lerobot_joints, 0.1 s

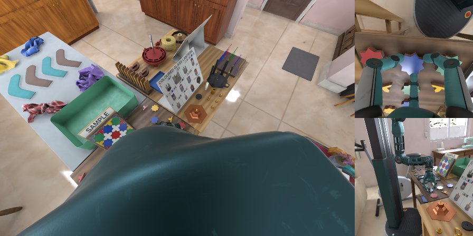R joints 7 -12 104 -39 -84 -100, 313 -98 16, 0 0 -100, -8 100 0, 48, tips 0 -33 152, 28 16 152, -28 16 152. Torso joints 738. Base. Camera 85 -24 850, 37 -16 -91, -40 -92 0
{"j1.pos": 6.8, "j2.pos": -11.6, "j3.pos": 103.8, "j4.pos": -39.4, "j5.pos": -84.3, "j6.pos": -100.1, "grip.pos": 33, "thumb_x.pos": 0.0, "thumb_y.pos": -33.1, "thumb_z.pos": 151.9, "index_x.pos": 27.9, "index_y.pos": 16.1, "index_z.pos": 151.6, "middle_x.pos": -27.5, "middle_y.pos": 15.9, "middle_z.pos": 151.8, "t1.pos": 738.5, "forward.pos": 0.0, "left.pos": 0.0, "turn_left.pos": 0.0}

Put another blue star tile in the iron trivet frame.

{"j1.pos": 6.8, "j2.pos": -11.7, "j3.pos": 104.1, "j4.pos": -39.4, "j5.pos": -84.6, "j6.pos": -100.3, "grip.pos": 22, "thumb_x.pos": 0.0, "thumb_y.pos": -24.0, "thumb_z.pos": 149.2, "index_x.pos": 16.0, "index_y.pos": 9.5, "index_z.pos": 147.9, "middle_x.pos": -15.6, "middle_y.pos": 8.5, "middle_z.pos": 147.3, "t1.pos": 738.5, "forward.pos": 0.0, "left.pos": 0.0, "turn_left.pos": 0.0}
